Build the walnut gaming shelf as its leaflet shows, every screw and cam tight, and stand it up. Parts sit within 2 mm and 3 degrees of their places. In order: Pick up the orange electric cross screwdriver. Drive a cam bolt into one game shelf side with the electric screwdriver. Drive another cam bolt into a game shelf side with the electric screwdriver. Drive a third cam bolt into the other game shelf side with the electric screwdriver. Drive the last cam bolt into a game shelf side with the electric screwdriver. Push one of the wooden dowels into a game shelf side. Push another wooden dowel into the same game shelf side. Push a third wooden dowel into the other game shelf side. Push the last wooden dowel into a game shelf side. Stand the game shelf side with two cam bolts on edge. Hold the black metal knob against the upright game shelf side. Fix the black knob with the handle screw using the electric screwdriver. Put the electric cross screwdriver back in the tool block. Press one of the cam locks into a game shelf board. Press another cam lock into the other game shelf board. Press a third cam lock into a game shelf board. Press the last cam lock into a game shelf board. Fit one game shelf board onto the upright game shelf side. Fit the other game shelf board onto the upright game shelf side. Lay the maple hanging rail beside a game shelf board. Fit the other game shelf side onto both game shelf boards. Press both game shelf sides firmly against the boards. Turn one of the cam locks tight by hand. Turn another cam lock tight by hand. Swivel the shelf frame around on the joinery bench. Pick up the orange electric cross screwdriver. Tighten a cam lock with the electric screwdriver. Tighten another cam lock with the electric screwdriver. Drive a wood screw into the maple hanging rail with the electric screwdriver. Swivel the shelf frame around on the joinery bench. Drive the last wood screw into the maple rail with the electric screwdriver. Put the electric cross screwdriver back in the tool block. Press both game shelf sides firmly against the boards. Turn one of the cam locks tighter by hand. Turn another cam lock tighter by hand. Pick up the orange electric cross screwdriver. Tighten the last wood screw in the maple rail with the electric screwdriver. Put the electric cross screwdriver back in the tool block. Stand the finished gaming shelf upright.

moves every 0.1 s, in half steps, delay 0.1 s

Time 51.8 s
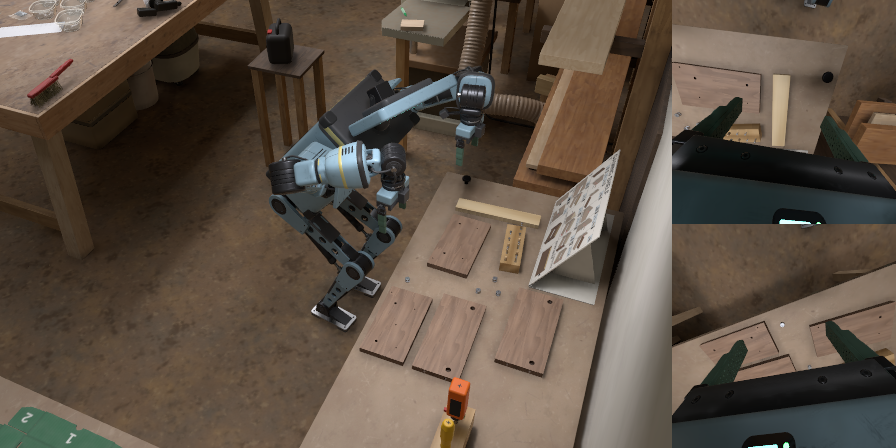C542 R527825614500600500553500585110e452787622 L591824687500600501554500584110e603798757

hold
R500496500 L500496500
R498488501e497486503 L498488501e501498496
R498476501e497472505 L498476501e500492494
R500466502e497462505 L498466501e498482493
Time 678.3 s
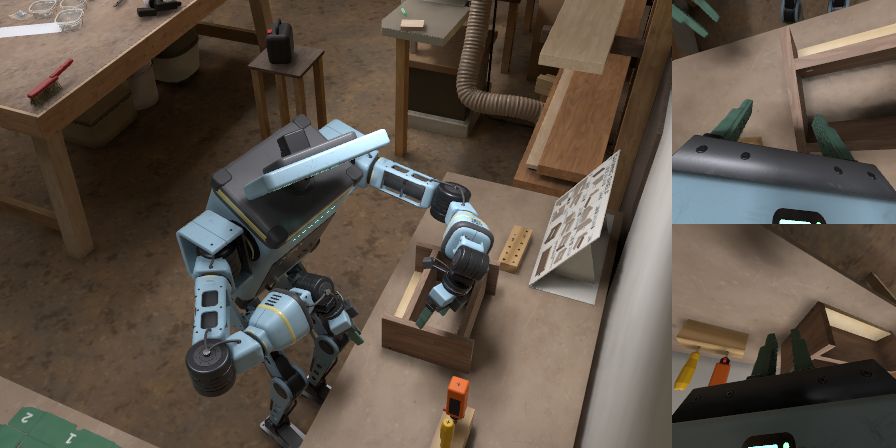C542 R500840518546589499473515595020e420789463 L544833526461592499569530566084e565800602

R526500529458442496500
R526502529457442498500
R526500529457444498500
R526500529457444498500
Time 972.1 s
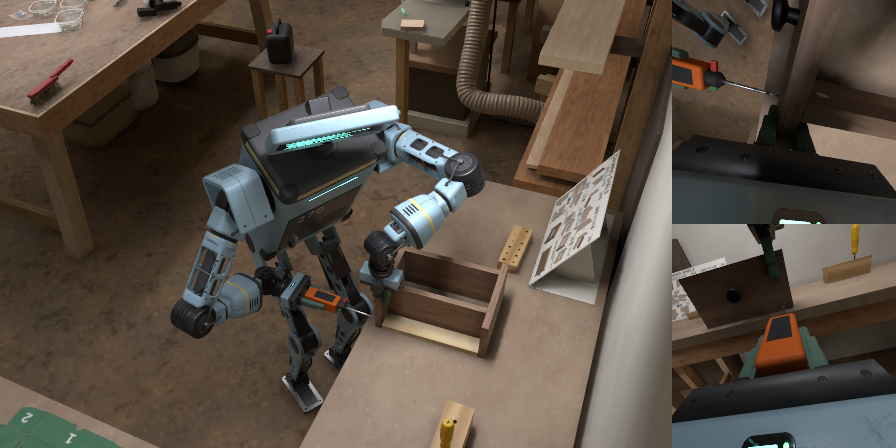C542 R475878584591500458458500409042e384849548 L515859564500600500591500459018e575779607

hold
R505496497
R510494494
R510494494
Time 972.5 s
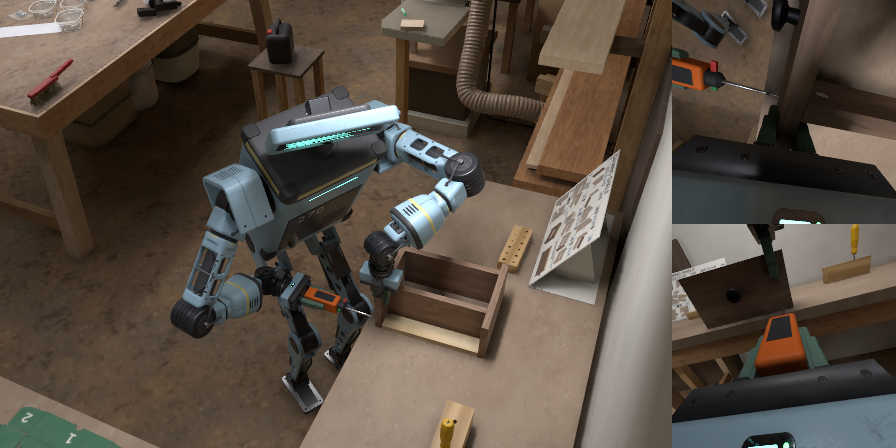C542 R475878584591500458458500409042e384849549 L514859564500600500591500459018e575779607

R505494495
R503496497
R502498499
hold
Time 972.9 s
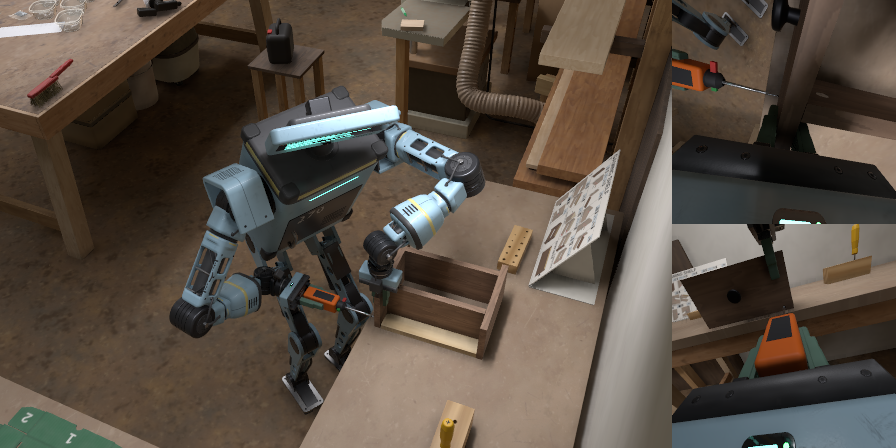C542 R474877584591500458458500409042e384848549 L514859565500600500591500458018e574779607

hold
hold
hold
hold
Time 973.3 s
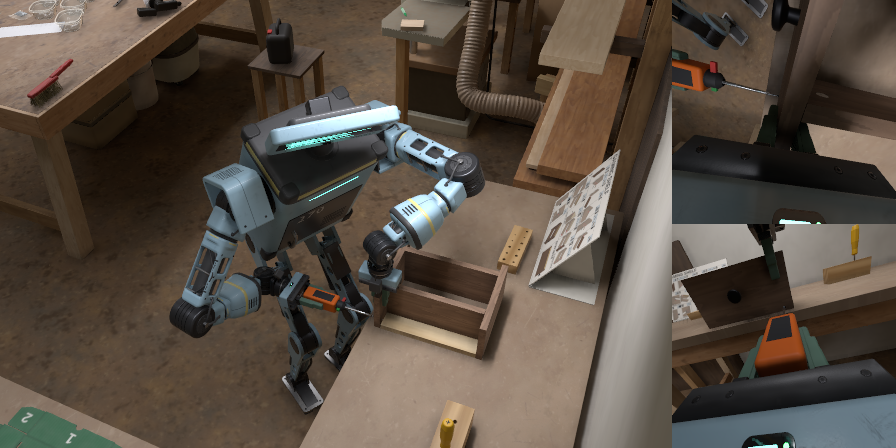C542 R474877584591500458458500409042e384849549 L514859565500600500591500458018e574779607

hold
L491500504
L493500502
L498500501
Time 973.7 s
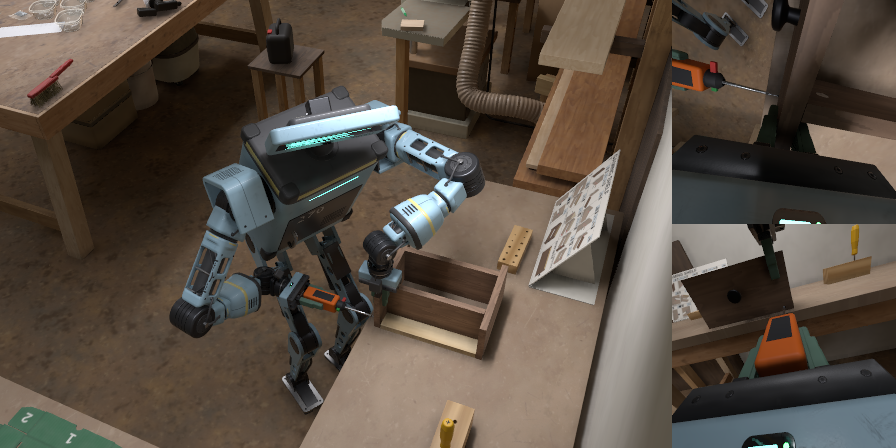C542 R474877584591500458458500409042e384849549 L514859565500600500591500458018e574779607

L500500500
L502500499
hold
hold
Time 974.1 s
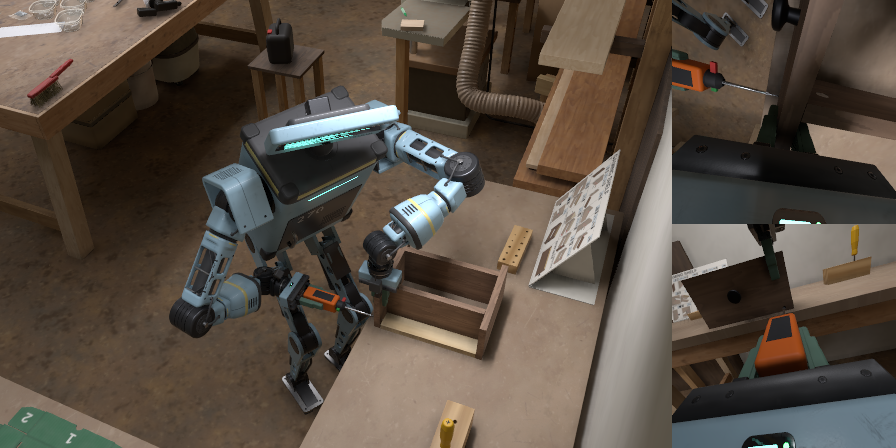C542 R474877584591499458458500409042e384849549 L514859565499600500591501458018e574779607

L502500499
hold
L505500497
hold
